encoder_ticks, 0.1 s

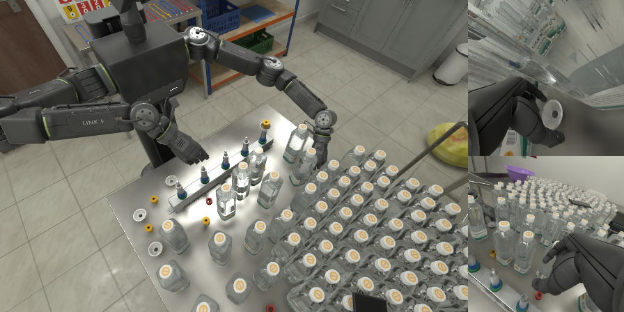R joints 126 46 -115 126 77 -46 90, 464 -49 250, -6 41 -91, 99 15 0, 18, tips 12 18 105, 13 61 105, 6 36 62, -8 34 55, -18 33 50. L joints 71 42 -77 44 112 -56 -75, 658 345 27, 15 9 -99, -50 87 0, 38, tips 13 -5 104, 13 -74 105, 6 -37 63, -8 -34 55, -18 -33 50. Torso joints 687. Base. Camera 831 -242 823, -43 38 -82, 64 77 3
3478,2571,742,3487,2922,1525,3069,18,12,18,105,13,61,105,6,36,62,-8,34,55,-18,33,50,2857,2531,1176,2552,3326,1406,1195,38,13,-5,104,13,-74,105,6,-37,63,-8,-34,55,-18,-33,50,687,0,0,2048

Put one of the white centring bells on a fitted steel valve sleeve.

3478,2571,742,3487,2922,1525,3070,18,12,18,105,13,60,105,6,36,61,-9,34,55,-18,33,50,2844,2514,1183,2524,3328,1412,1174,32,13,-10,104,13,-69,105,6,-37,62,-8,-34,56,-18,-32,49,687,0,0,2048
